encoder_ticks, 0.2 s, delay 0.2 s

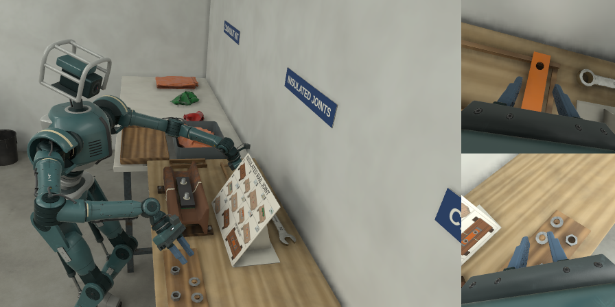R joints 81 60 -91 96 -137 55 66, 617 -359 115, 71 -15 -69, -22 -98 -1, 36. L joints 71 31 -68 55 -137 66 51, 710 334 72, 53 23 -82, 42 -91 1, 61. Torso joints 396. Base. Camera 890 -1324 1018, -15 88 -45, 97 21 9
2971,2730,1012,3142,491,2679,2794,36,2854,2400,1280,2670,494,2797,2630,61,396,0,0,2048

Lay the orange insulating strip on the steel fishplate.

2971,2730,1012,3142,491,2679,2794,36,2822,2384,1272,2635,481,2749,2637,61,396,0,0,2048
